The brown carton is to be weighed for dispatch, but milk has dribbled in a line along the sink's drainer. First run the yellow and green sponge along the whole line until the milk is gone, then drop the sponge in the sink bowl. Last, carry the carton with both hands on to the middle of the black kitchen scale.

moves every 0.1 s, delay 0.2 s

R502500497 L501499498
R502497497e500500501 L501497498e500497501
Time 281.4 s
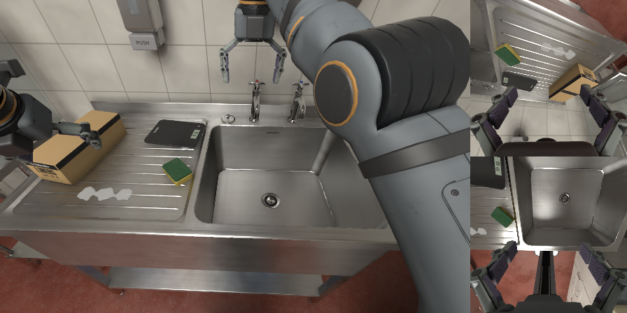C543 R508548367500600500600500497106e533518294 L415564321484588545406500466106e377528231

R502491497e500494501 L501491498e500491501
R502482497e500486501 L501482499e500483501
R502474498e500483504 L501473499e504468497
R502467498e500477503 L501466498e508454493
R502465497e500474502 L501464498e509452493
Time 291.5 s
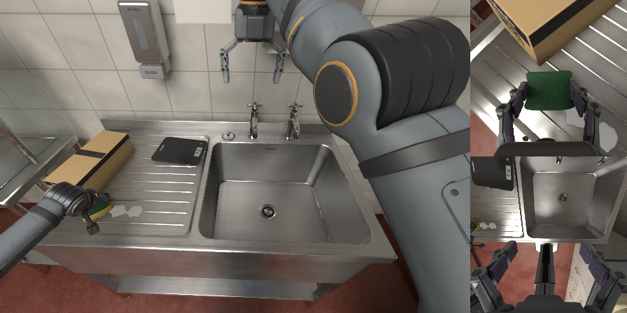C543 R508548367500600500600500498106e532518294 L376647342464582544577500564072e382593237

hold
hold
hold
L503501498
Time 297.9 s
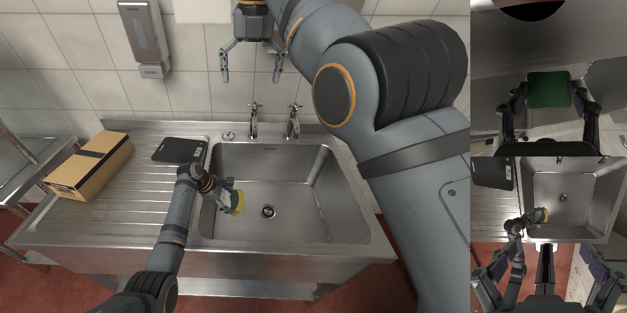C543 R508548367500600500600500498106e532519294 L495662358556583510505485599071e457618271

hold
hold
hold
hold
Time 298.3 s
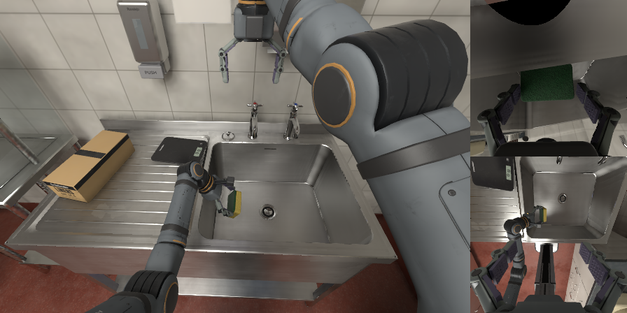C543 R508548367500600500600500498106e532519294 L495662358556583510505485599102e457618271

hold
hold
hold
hold
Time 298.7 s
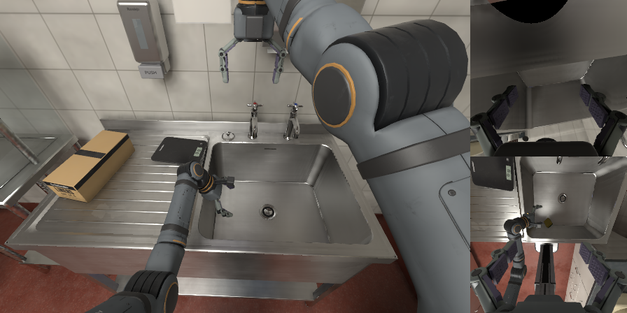C543 R508548367500600500600500498106e532519294 L495662358556583510505485599106e457618271

hold
hold
hold
hold
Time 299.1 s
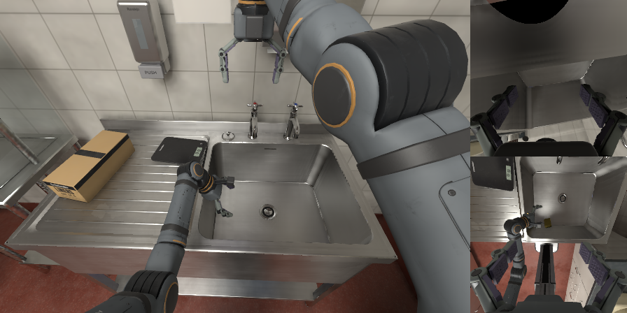C543 R508548367500600500600500498106e532519294 L495662358556583510505485599106e457618271

L498492499501502501500
L494485501502504502497
L485471503504509505500
L476462504505512507493
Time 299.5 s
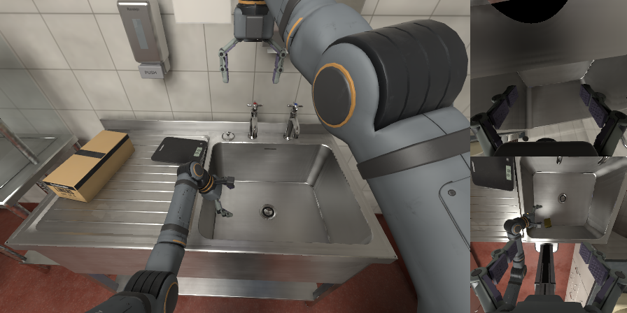C543 R508548367500600500600500498106e532519294 L495662358555583510505485599106e457618271

L464456504508516509500
L454457503509518510490
L444461502511519510500
L439467501511519510490
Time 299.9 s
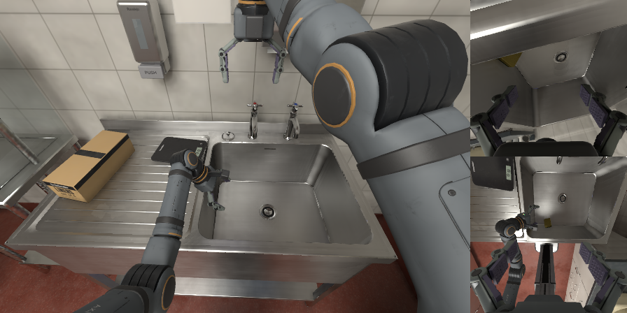C543 R508548367500600500600500498106e532519294 L488651359551586508518480596106e455616274

L435473500512519510500
L434477499512519510497
L433480498512519511500
L432482497512518511500
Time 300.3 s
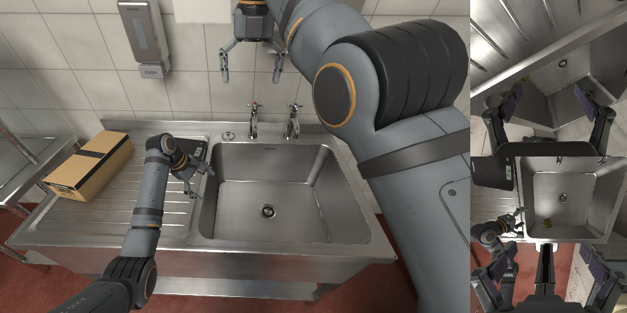C543 R508548367500600500600500498106e532519294 L469640360542590510541472587091e443615277

L432484497512518511497
L432485496511518511494
R502500496 L433485496511518511500
L433484496511518511497
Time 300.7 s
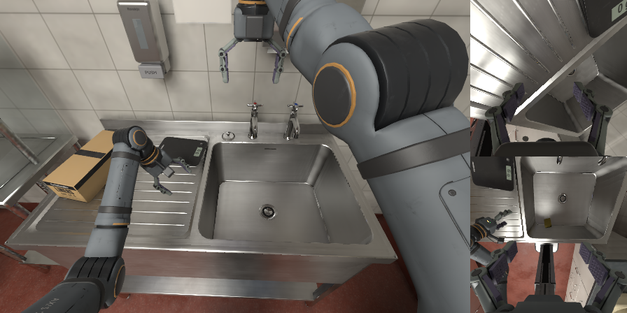C543 R508548367500600500600500498106e532519294 L446634359534593515562467571085e427613276

L433484497511518511500
L433483497511518512497
L434483497511518512500
L434482497511518512497
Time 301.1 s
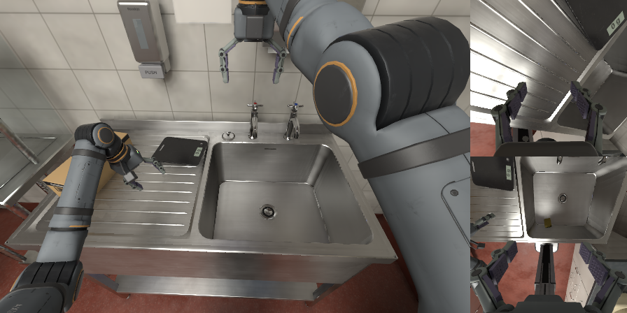C543 R508548367500600500600500498106e532518294 L423629358526595520580467551079e410607272

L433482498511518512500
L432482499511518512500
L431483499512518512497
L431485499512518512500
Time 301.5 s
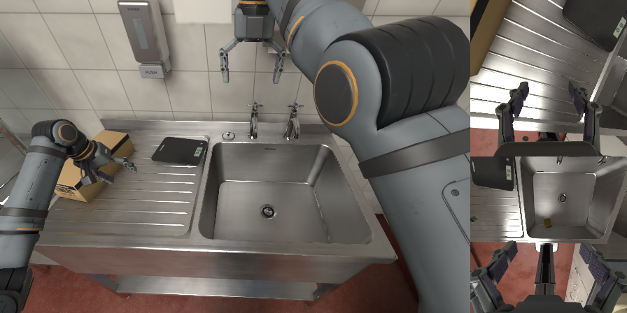C543 R508548367500600500600500498106e533518294 L400623358518594528592474529073e395598266

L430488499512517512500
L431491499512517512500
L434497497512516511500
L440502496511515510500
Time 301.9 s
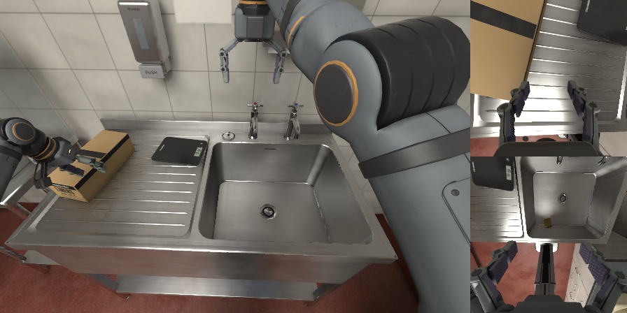C543 R508548367500600500600500498106e533518294 L377619358512592537599485506070e385588259

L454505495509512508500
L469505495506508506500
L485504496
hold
